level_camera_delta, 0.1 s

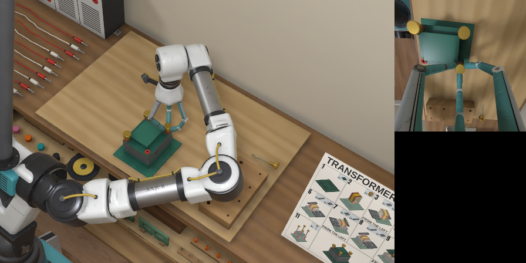R -1 1421 1069, 0 100 0, 86 0 50, 20, tips 0 -16 199, 13 9 199, -15 7 199. Base. Camera 2343, 5 80 59, 100 -6 0

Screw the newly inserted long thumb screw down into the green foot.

R500500500500500500484t500513495i484487493m520492492 B500500500
